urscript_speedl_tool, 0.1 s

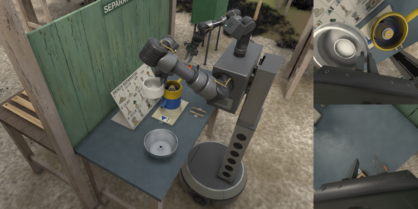R 259 1061 1668, -35 92 -18, -45 0 89, 42. L 44 891 1132, 0 100 0, 98 0 17, 10. Base. Camera 1194, 0 69 73, 100 0 0

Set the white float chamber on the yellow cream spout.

speedl(in_tool([-0.175, 0.126, 0.011, 0.00, 0.10, 0.06]), a=5) # right
rq_move(158) # right
speedl(in_tool([0.104, 0.215, 0.001, 0.00, 0.00, 0.00]), a=5) # left
rq_move(255) # left
set_base([0.000, 0.000, 0.00])
